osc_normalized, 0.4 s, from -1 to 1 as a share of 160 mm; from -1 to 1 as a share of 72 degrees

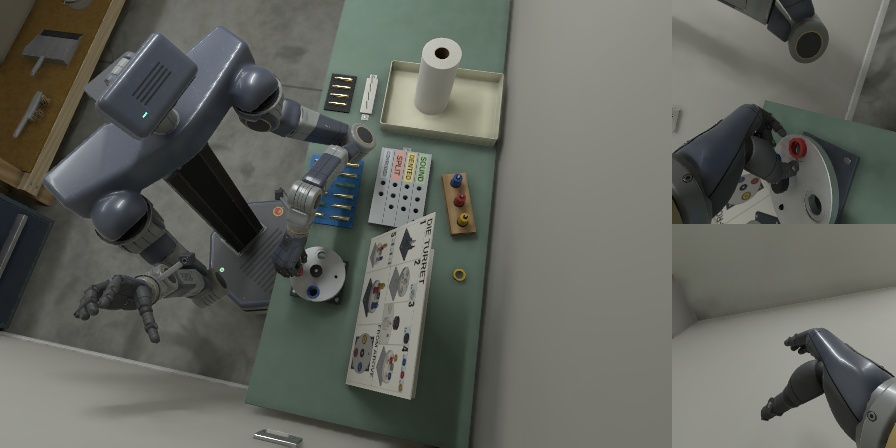R 350 -304 557, 82 -26 50, -52 -1 85, 96, tips 15 -12 123, 21 106 124, 4 106 125, -13 107 122, -28 104 102. L 367 -18 99, 34 -7 -94, 9 100 -4, 27, tips 15 -17 125, 15 -76 125, 6 -43 74, -10 -40 66, -21 -39 60. Base. Camera 700 -117 1271, -26 21 -94, 75 66 -6

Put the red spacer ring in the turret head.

[0.000, 0.000, 0.000, 0.000, 0.000, 0.000, -1.00, 0.000, 0.000, 0.000, 0.000, 0.000, 0.000, 0.000, 0.000, 0.000, 0.000, 0.000, 0.000, 0.000, 0.000, 0.000, -0.048, 0.015, -0.095, 0.000, 0.000, 0.000, 0.43, 0.000, 0.000, 0.000, 0.000, 0.000, 0.000, 0.000, 0.000, 0.000, 0.000, 0.000, 0.000, 0.000, 0.000, 0.000, 0.000, 0.000, 0.000]
